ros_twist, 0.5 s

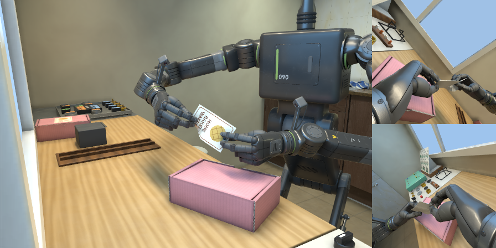R 531 -100 1040, -30 85 -44, 94 33 -1, 0, tips 16 45 121, 23 54 124, 6 55 123, -10 43 56, -22 42 51. L 507 -12 998, 30 -95 0, -95 -30 -2, 0, tips 14 -39 124, 27 -50 125, 5 -54 125, -10 -43 56, -22 -42 51. Base. Camera 1127 376 1223, -74 -62 -24, -64 77 -3

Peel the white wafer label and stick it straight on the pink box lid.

right_twist: {linear: {x: 0.000, y: 0.000, z: 0.000}, angular: {x: 0.00, y: 0.00, z: 0.00}}
right_gripper: {position: 0.000}
right_thumb: {thumb_x: 0.001, thumb_y: 0.003, thumb_z: -0.001}
right_index: {index_x: 0.000, index_y: 0.000, index_z: 0.000}
right_middle: {middle_x: 0.001, middle_y: -0.002, middle_z: 0.000}
right_ring: {ring_x: 0.000, ring_y: 0.000, ring_z: 0.000}
right_little: {little_x: 0.000, little_y: 0.000, little_z: 0.000}
left_twist: {linear: {x: 0.015, y: 0.001, z: 0.000}, angular: {x: 0.04, y: -0.09, z: -0.21}}
left_gripper: {position: 0.022}
left_thumb: {thumb_x: 0.003, thumb_y: 0.021, thumb_z: 0.000}
left_index: {index_x: -0.002, index_y: -0.020, index_z: -0.002}
left_middle: {middle_x: 0.002, middle_y: -0.011, middle_z: 0.000}
left_ring: {ring_x: 0.000, ring_y: 0.002, ring_z: 0.009}
left_little: {little_x: -0.001, little_y: 0.000, little_z: 0.005}
cmd_vel: {linear: {x: 0.000, y: 0.000}, angular: {z: 0.000}}
